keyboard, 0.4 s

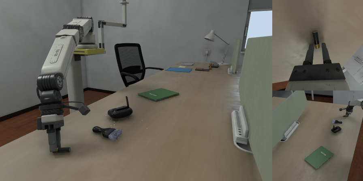R -236 302 452, 12 93 -35, 9 -36 -93, 22. Camera 1071, 0 28 96, 100 -1 0

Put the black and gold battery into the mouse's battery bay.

> x22
